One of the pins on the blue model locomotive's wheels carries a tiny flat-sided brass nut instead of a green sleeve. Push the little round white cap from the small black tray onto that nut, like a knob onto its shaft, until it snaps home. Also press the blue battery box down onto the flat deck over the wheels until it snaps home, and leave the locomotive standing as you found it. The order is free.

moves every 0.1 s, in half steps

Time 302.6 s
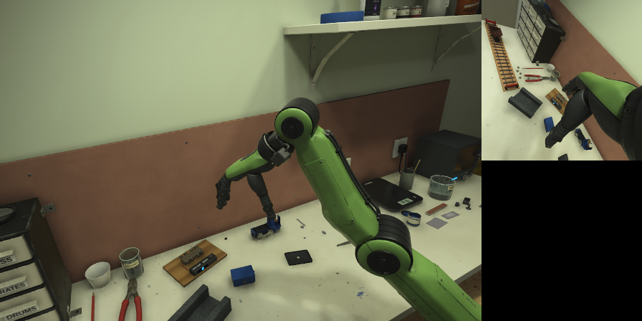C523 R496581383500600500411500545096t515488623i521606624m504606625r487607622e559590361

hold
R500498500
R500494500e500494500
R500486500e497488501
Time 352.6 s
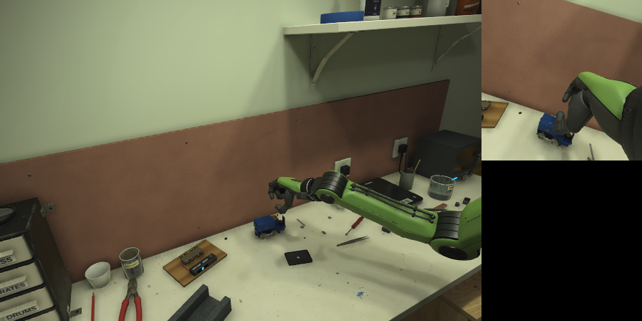C523 R518620449450584522467458584011t517528607i518565608m506544574r490540566e616608387

R557458478509484532500t499498498i501492497m500500499r500500499
R563454478508478528500t500498500i500499500m501500500r500500499
R564450476509472519500t500502499i500496499m500500499
R560450477506466508500t501512496i501492496m500500498r500500498
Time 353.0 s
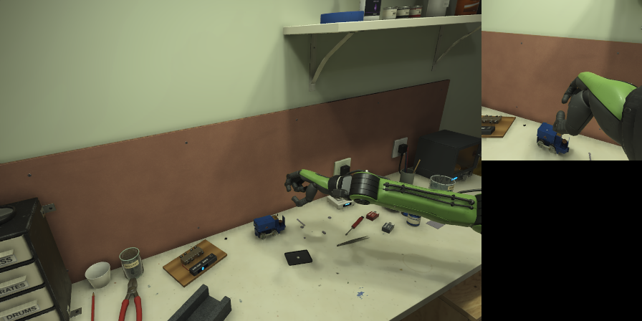C523 R530610444432571518464446576010t517528606i518562607m507544574r490540565e642597395

R549454475505464497500t500502500i500499500m499500500r500500501
R538462478502466488500i499504501m500500501
R527468481501468482500i499507503m500500502
R517472484500470479500
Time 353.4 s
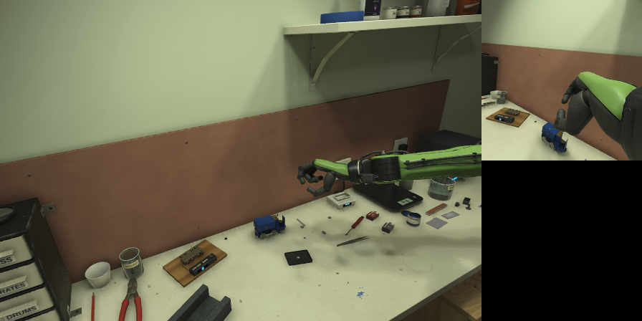C523 R539602439434575503443447563007t517531606i518562607m506544574r490540566e656567410

R509476486499472475500
R504480489500474473500
R497484489501476469500
R492486491501480469500
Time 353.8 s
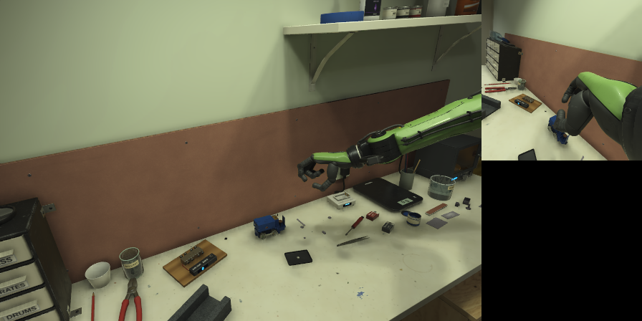C523 R540598436450586491423460551008t517530606i518563608m506543574r490540566e649536419

R486488491502482467500
R480490492502482467500
R475492492501484469500
R473494492500486473500
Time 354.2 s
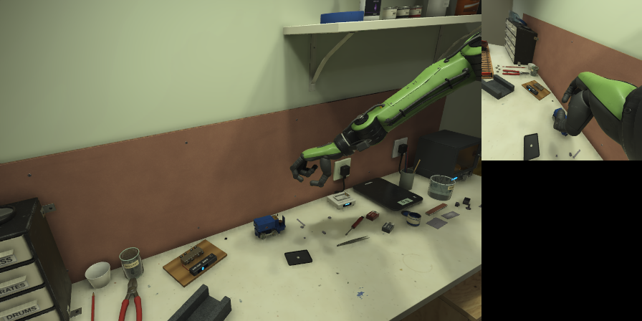C523 R538597434472595487411479540008t517530606i518563608m506543574r490540566e630512420

R476494490498488474500
R480494492496490478500
R484494491493492483500
R490494493491496487500
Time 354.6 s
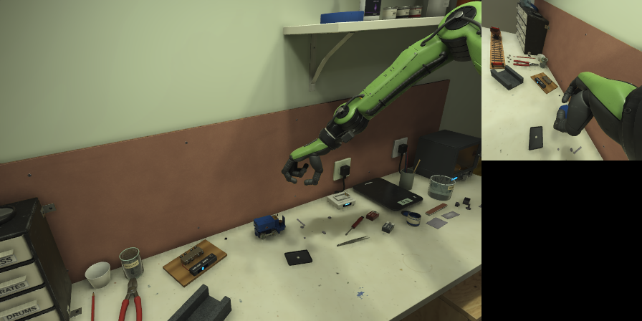C523 R534596432489598482406495533008t517530606i518563608m506543574r490540566e614502416

R495494494492498491500
R501494496493498496500
R503494497
hold
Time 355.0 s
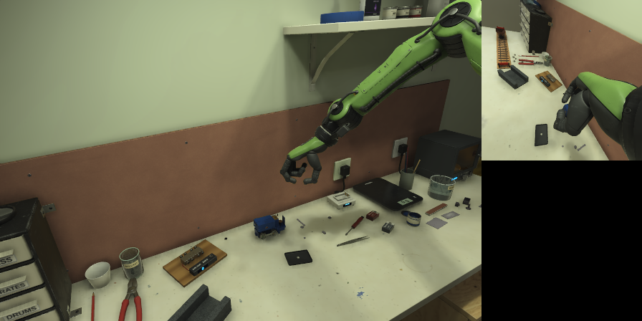C523 R534595431493597477405501532008t517530606i518563608m506543574r490540566e611501415

hold
hold
R500502500
R500508500e500508500
R500520500e500518500
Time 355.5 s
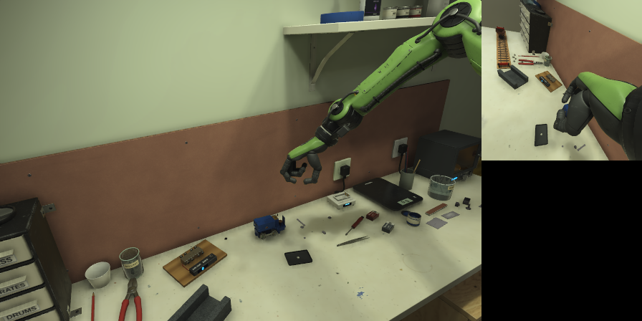C523 R534595431493597477405501532008t517530606i518563608m506543574r490540566e611501415

R500530500e500530500
R498540499e500538500
R498548499e498544499
R498554499e496548501
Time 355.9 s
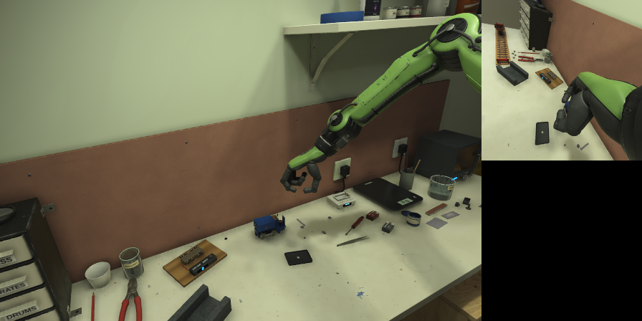C523 R534604431493597478405501532008t517530606i518563608m506543574r490540566e611509415

R498556499e496548501
R498550499e500546500
R498548499e500546500
R498546499e500546500
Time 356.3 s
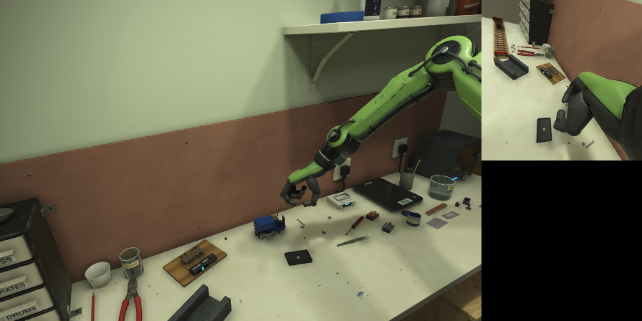C523 R534614431494597478405501532008t517530606i518563608m506543574r490540566e611519415

R498546499e500546500
R497550501e500546500
R497550501e500546500
R497548501e500546500
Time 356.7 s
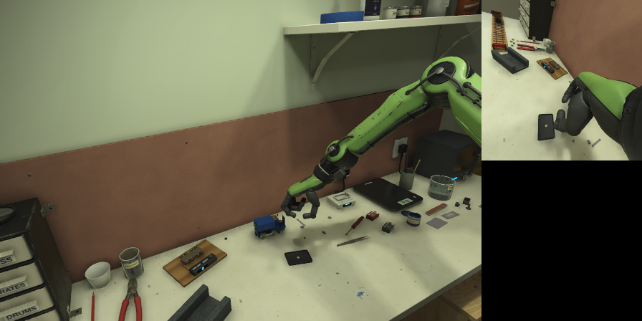C523 R534625431494597478405501532008t517530606i518563608m506543574r490540566e611529415

R498546499e500546500
R498546499e502546501
R498548499e500546500
R498548499e500546500
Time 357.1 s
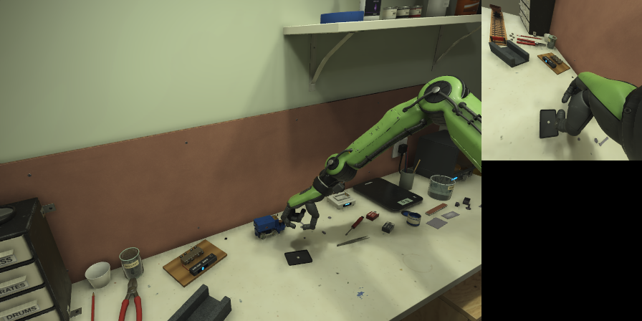C523 R534634431494597478405501532008t517530606i518563608m506543574r490540566e611539415

R498548499e500546500
R497548501e500546500
R497546501e500546500
R498546499e500546500
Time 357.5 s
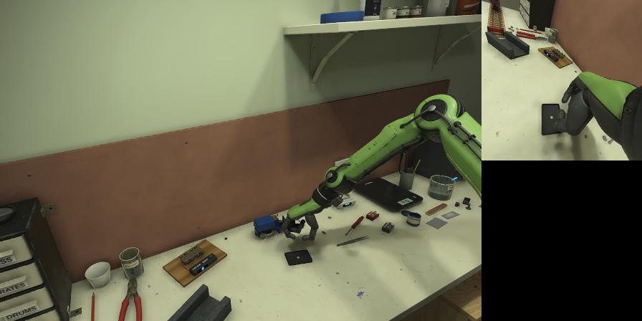C523 R534644431494597478405501532008t517530606i518563608m506543574r490540566e611549415

R498544499e502544501
R498536499e504544499
R497526501e504532499
R500514500
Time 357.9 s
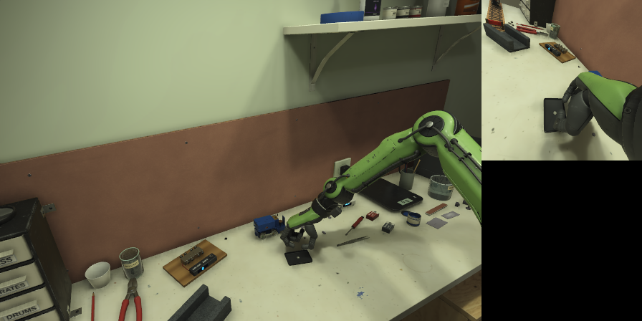C523 R533652431493597477405501532008t517530606i518563608m506543574r490540566e611558415

hold
hold
hold
hold
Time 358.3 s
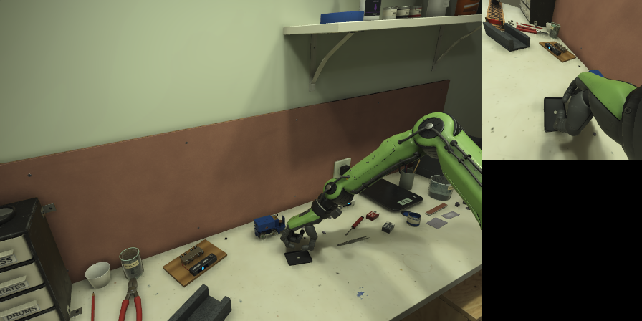C523 R534652431493597477405501532008t517530606i518563608m506543574r490540566e611558415

R499510497503502499500i500499500
R497518495503504497500t501505498i501495498m500500499r500500499
R496522492506504495500t500502500i500498500m499500500r500500499
R496524492506504495500t501506498i501495498m500500499
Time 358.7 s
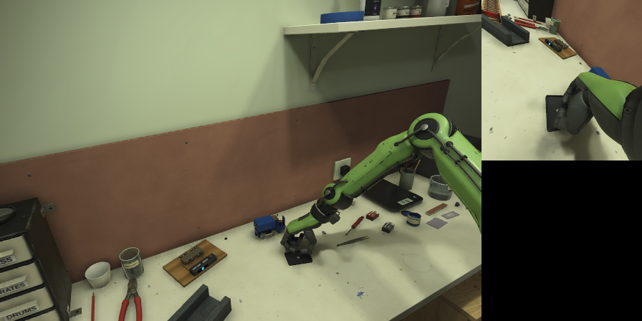C523 R533656430495598480406502534004t518533605i518561607m506543574r490540565e608558415

R497522495504504495500t500500501i499501501m500500501r500500501
R499518497503504497500t500503498i500495498m500500499r500500499
R499514497t499498501i499502501m500500501r500500501
R499510497503502499500t500498501
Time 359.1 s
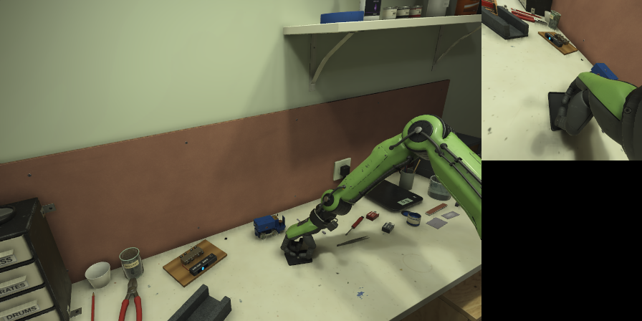C523 R533660429496598482407503536001t517535605i518559607m506543574r490540566e605559415

Rr500500501
hold
R503502499t500499501i500502502
R503502499
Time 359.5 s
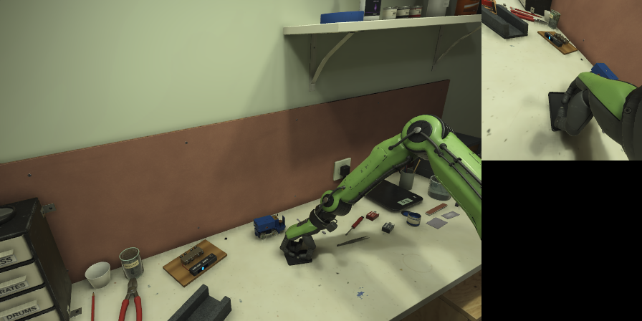C523 R533660429497599483407503537004t518533606i518560607m506543574r490540566e604558414

Rt500499501
Rt500504500i500497501
Rt500505500i500496501
Ri500495500
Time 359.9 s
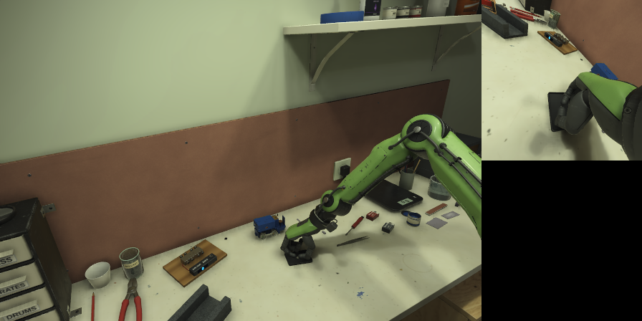C523 R533660429497599484407503537000t518537606i519557607m506543574r490540566e604558414

R501502498i500496500
Ri500496500
Rt500497500i500499500
Rt500500498i500498498m500500498r500500498
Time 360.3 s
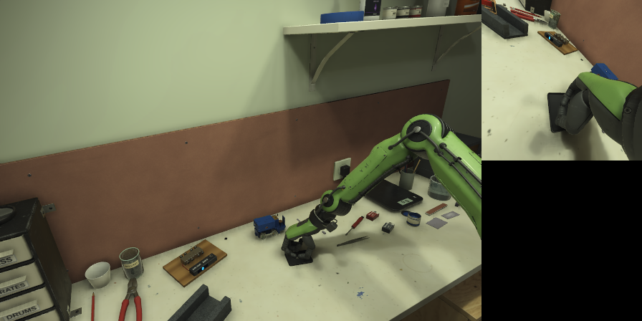C523 R533660429497599483407503537000t518536606i519554607m506543574r490540566e604558414

Rt500501498m500500497r500500497
Rt500504499i500496499m500500497
Rt500503500i500497500m500500497r500500497
R500502500t500502500i500498500m500500497r500500497
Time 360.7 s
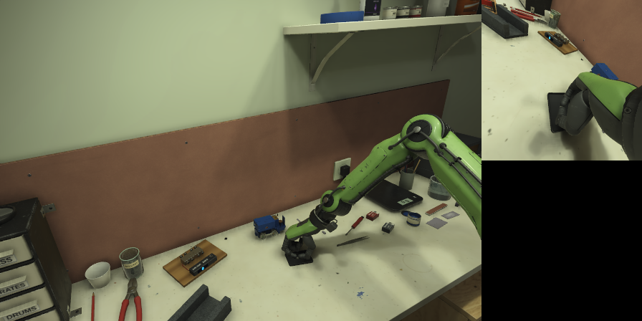C523 R533660429497599483407503537000t517536606i519554608m506543570r490540563e604558414

Rm500500497
Rm500500497r500501498
Rt501503499i501497499
Rm500501498r500501498
Rt501504498m500501498r500501498
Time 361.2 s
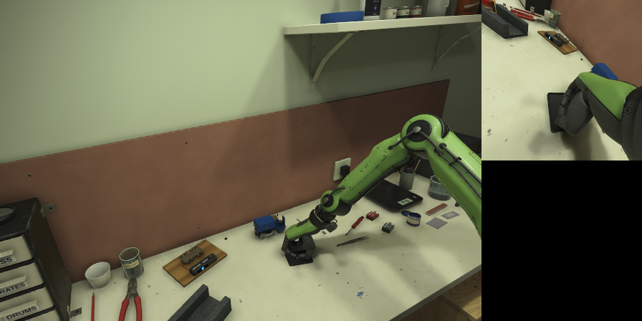C523 R533660429497599484407503537000t518536606i519554607m506544567r490541560e604558414

Rm500501498
R500500500r500501499
R500494500497498501500m500500499
R503488499497498503500
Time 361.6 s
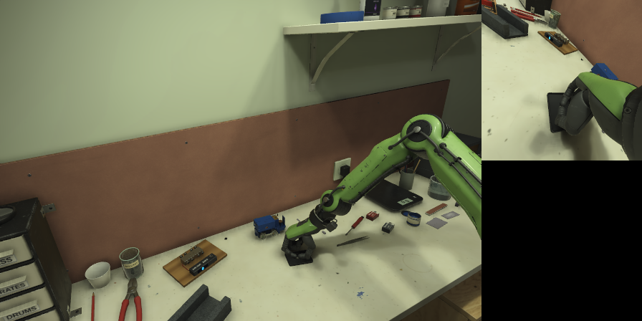C523 R533659429497598483407503536000t518536606i520554608m506545565r490542558e604558414

R502484501497498503500t500502499
R502482501497496503500i500498498m500500501r500499501
R500482500497496503500m500500502
R500484500497498503500m500499503r500499502
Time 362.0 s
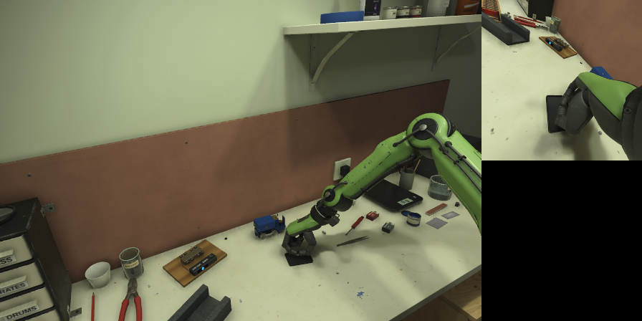C523 R533656429495598480406502534000t518536606i519554608m506544566r490542559e608558415

R500490500i500498499
hold
R500498500
R500498500500500500500
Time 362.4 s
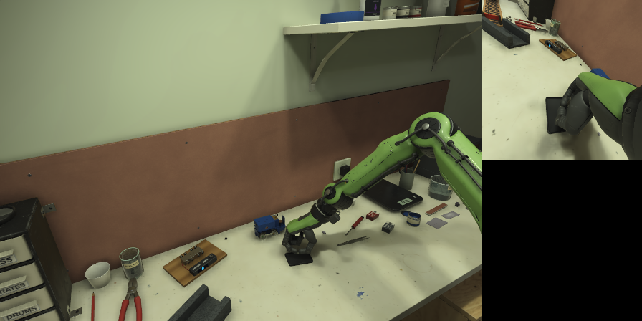C523 R533654429494598479406501534000t518536606i519554608m506543568r490541560e609558415

hold
R501496498
R500486500e500486500
R500474500e502476501
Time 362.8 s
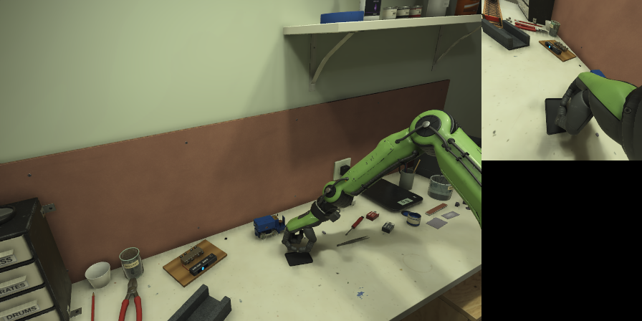C523 R533652429494598479406501534000t518536606i519554608m506543568r490541560e609556415

R500464500e502466501
R503456499e504458501
R503448499e504454499
R501442498e506452500
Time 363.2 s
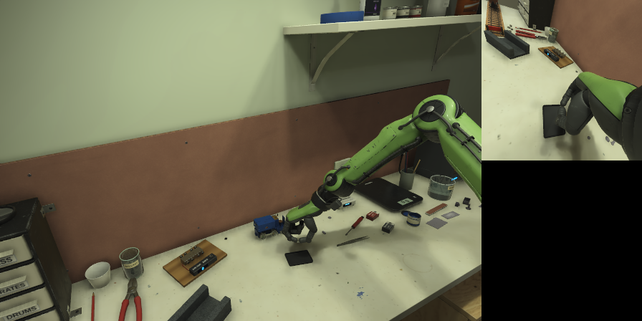C523 R533643429493598479406501533000t518536606i519554608m506543568r490541560e609548415

R500444500e504452499
R502450501e502454501
R503452499e502456501
R503452499e502454501
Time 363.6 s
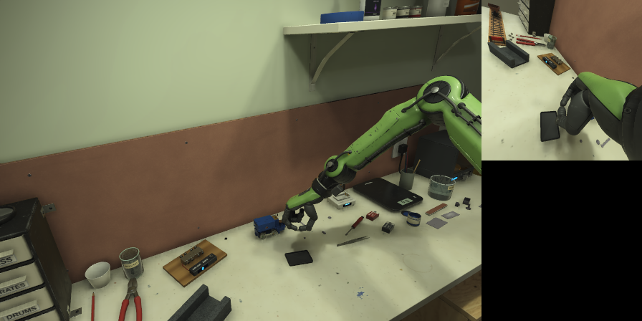C523 R532632429493597479406501533000t518536606i519554608m506543568r490541560e610538415

R503452499e500454500
R503452499e500454500
R503452499e500454500
R503450499e502454501
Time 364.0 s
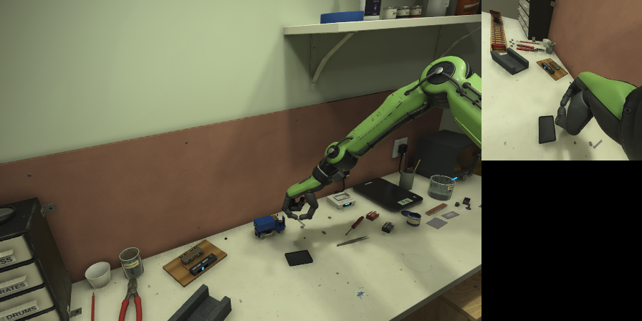C523 R533622429493597479406501533000t518536606i519554608m506543568r490541560e610528415

R503452499e502454501
R503450499e502454501
R503452499e500454500
R502452501e500454500
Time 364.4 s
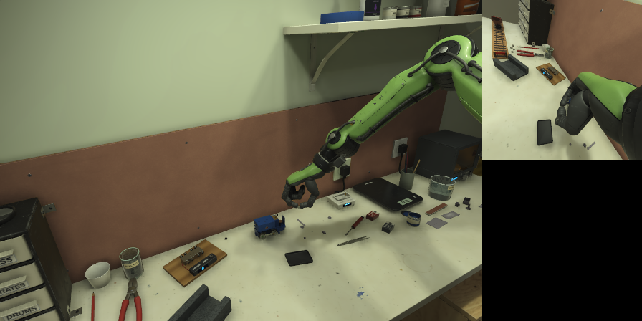C523 R533612429493597479406501533000t518536606i519554608m506543568r490541560e610518415

R502452501e500454500
R503452499e500454500
R503452499e500454500
R503458499e498456499
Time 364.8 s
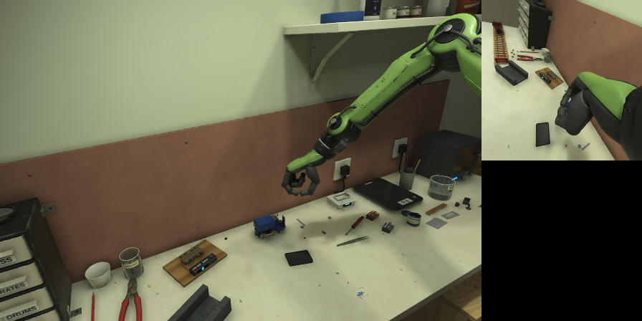C523 R533602429493598479406501533000t518536606i519554608m506543568r490541560e610508415

R503468499e496460501
R501478498e497474501
hold
hold
